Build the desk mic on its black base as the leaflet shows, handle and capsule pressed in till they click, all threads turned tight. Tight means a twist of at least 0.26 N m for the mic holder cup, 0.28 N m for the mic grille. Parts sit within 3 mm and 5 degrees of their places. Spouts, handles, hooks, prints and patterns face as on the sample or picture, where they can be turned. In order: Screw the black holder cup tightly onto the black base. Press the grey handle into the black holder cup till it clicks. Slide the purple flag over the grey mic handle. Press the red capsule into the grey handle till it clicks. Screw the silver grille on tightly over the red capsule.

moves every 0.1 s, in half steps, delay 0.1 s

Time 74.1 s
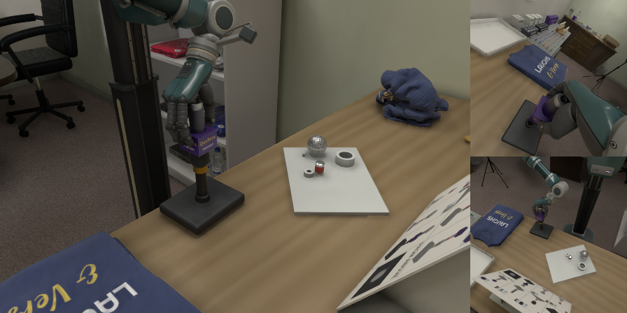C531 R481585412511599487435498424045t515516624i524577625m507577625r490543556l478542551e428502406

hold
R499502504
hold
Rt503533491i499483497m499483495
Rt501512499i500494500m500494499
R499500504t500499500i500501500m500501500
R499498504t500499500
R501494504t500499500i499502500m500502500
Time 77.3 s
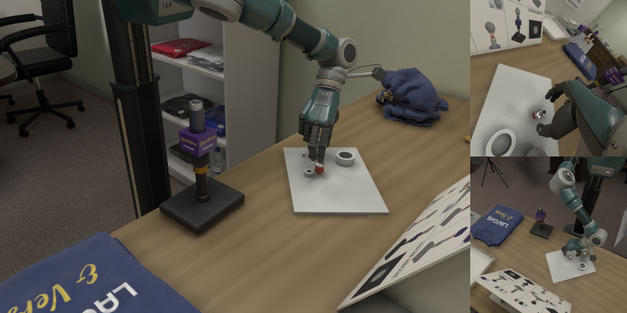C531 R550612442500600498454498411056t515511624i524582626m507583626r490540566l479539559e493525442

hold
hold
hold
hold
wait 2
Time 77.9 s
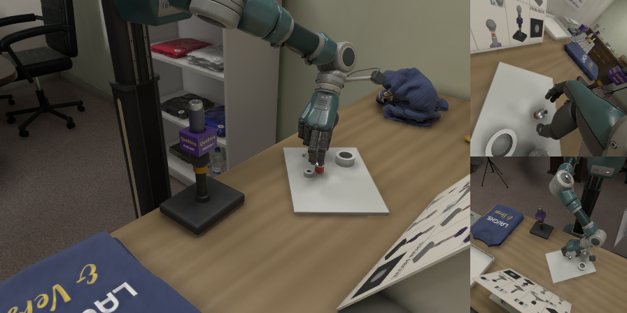C531 R550613441500600498454498411056t515511624i524582626m507583626r490540566l479539559e492527441

R498500500
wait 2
R500498502
hold
R499508502t500505500i500495500m500495500
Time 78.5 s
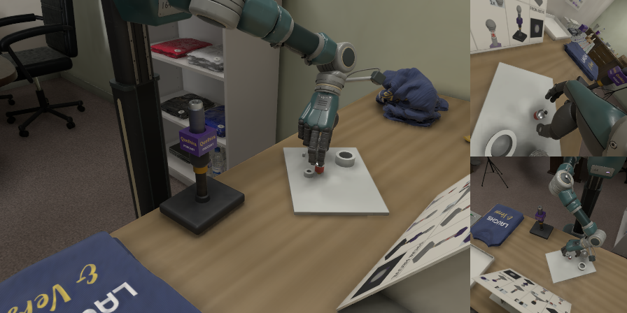C531 R550613441500600498454498411056t515511624i524582626m507583626r490540566l479539559e492527441

R497526503500500502500
R497538503i500495500m500494500
R499536502t500504500i500494500m500494500
R499526504t500504500i500494500m500494500
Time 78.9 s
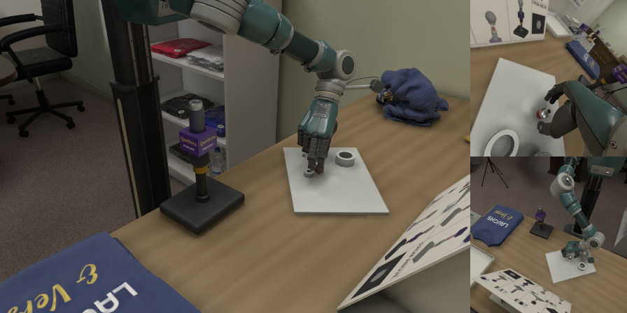C531 R549619441499600498454498411047t515516624i524577626m506577626r490540566l479539559e493531442

Ri500494500m500494500
R499502502t500504500i500494500m500494500
Rt500504500i500494500m500494500
Rt500504500i500494500m500494500
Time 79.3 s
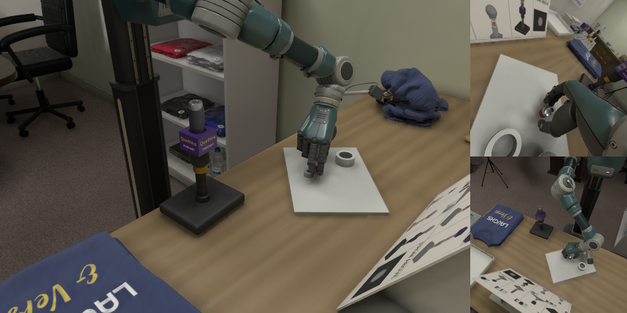C531 R549621441499600498454498411035t515520624i524569626m506570626r490540566l479539559e493533443

Rt499505500i500494500m500494500
Rt499505500i500494500m500494500
Rt500505500i500494500m500494500
Rt500505500i500494500m500494500
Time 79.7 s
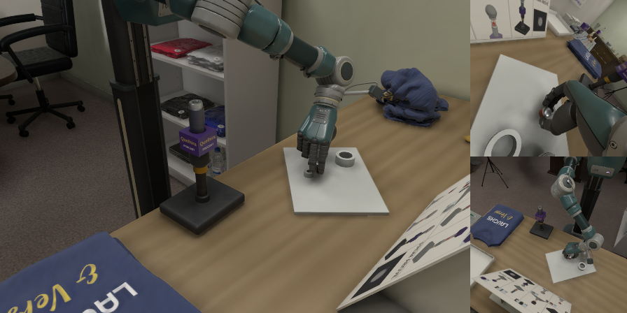C531 R549621441499600498454498411022t515525625i524562626m506563626r490540566l479539559e493533443

Rt500505500i500494500m500494500
Rt500501499i500493499m500498499
Rt500505498i499497498m500497498
Rt501511497i499497498m499496497r500500498l500500498
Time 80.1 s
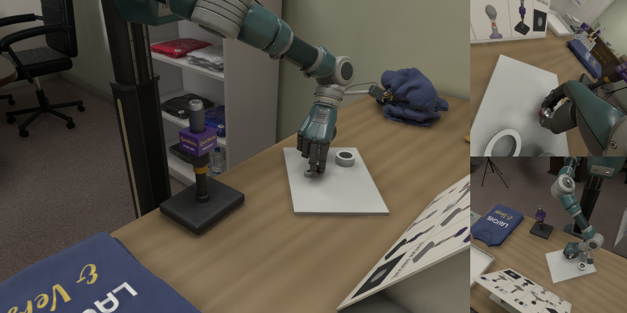C531 R549621441499600498454498411017t515526625i524557626m507558626r490540566l479539559e493533443

Rt502514497r500500497
Rt501510498l501500497
Ri499496499r500500497
Rr500500497l501500498
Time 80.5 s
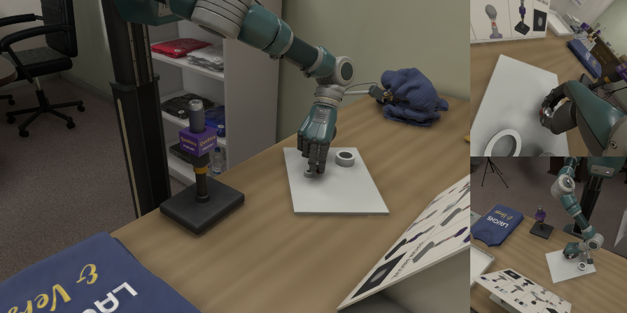C531 R549621441499600498454498411015t515528624i524558626m506559625r490540563l479540557e493533443

Rl500500498
Ri499495498r500500497l500500498
R499486502
R499464502r500501497l500500498
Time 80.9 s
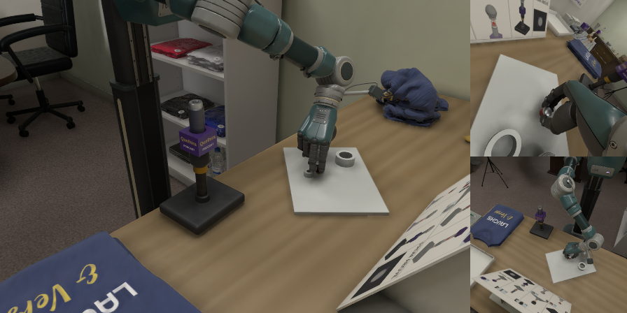C531 R549621441499600498454498411015t515528624i524558626m506559625r491540560l479540555e493533443

R491438498
R477416491
R456402482r499501499l500501499
R438396476t501509498l500501499
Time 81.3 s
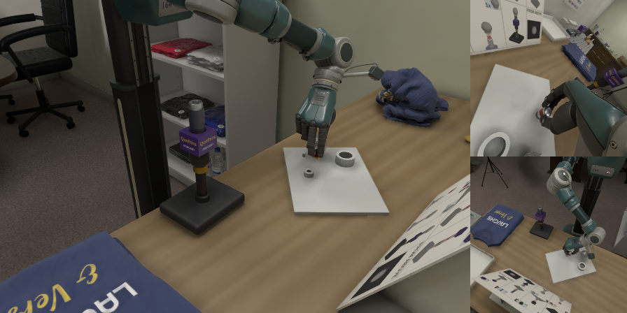C531 R546608440499600498454498411015t515528624i524558625m506559625r491541558l479540553e491525438

R427398471t501511497i499494498m500495498r499501499
R419402467t501512497m500494498r500501499l500501499
R413408466
R409412465r500501499l500501499
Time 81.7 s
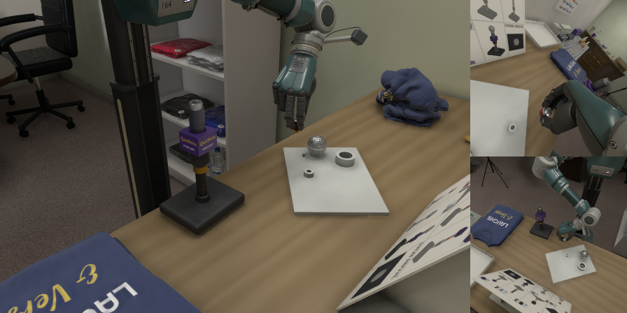C531 R531587433500600498454498411015t515528624i524558625m506559625r490542557l478541552e478509425

R406416464
R403418460e400436463
R402422461e397430474
R399426459e390442480
